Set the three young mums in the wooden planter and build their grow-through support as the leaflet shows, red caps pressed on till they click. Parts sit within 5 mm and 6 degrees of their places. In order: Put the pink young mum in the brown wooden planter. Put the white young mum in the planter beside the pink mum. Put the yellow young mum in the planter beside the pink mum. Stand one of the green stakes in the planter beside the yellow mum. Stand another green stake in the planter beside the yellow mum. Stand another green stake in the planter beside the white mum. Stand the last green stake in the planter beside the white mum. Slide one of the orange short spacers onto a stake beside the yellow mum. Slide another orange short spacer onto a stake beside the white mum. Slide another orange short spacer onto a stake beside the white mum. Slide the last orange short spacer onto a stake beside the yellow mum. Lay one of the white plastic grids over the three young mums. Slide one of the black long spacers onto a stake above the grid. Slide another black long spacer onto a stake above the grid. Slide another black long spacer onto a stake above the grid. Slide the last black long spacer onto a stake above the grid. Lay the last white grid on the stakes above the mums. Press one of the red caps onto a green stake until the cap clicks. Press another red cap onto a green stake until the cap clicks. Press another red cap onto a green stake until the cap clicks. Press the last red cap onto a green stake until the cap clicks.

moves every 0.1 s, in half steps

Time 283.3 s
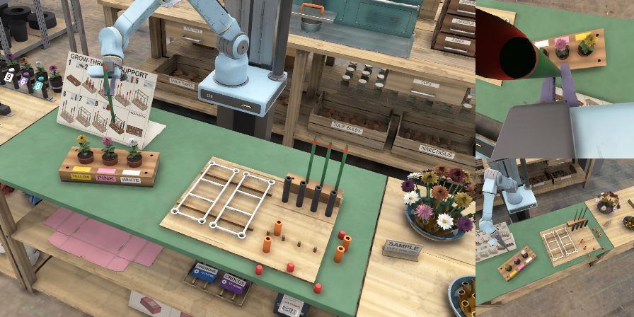C539 R397698577499569427400500502009e458619648

R389514493500526500500
R391522481500526500500
R408534463500522500500
R429544445500520500500e467574447
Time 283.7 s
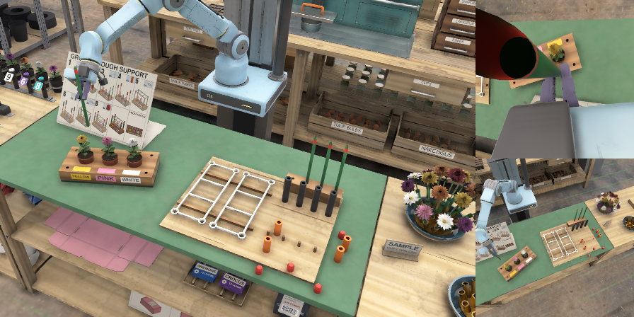C539 R375703573486569429402500519009e448632641

R456550432500514502500e480572444
R481550430500508502500e489566450
R494538445498506500500
R500524463
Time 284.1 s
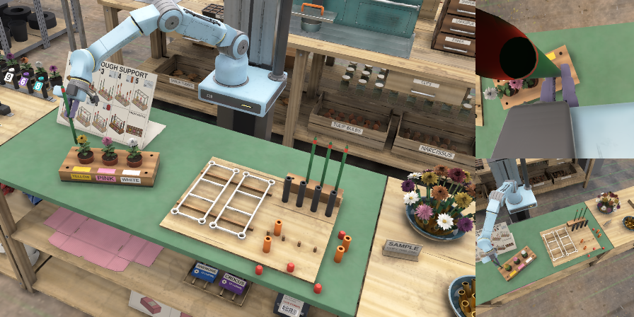C539 R368713560481569430404500527009e445646631

R502510482
hold
hold
R500500500
hold
